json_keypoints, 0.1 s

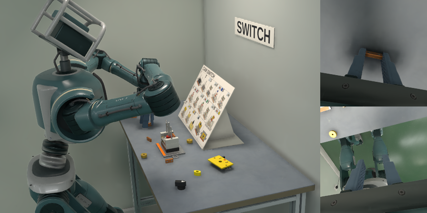R 276 -120 1023, -17 -1 -99, 0 -100 1, 33. L 382 348 820, 0 18 -98, 100 -4 0, 30. Base. Camera 29 -1456 1586, 21 91 -35, 97 -25 -7
{"right": {"points": [296.8, -119.2, 1140.8, 276.4, -93.2, 1022.4, 276.4, -146.6, 1022.7]}, "left": {"points": [381.7, 326.7, 938.3, 407.4, 346.7, 820.0, 356.9, 348.7, 820.2]}, "base": [0.0, 0.0, 0.000]}

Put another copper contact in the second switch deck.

{"left": {"points": [382.5, 326.1, 952.2, 393.6, 346.7, 834.1, 372.4, 347.6, 834.1]}, "base": [-0.1, 0.0, 0.000]}
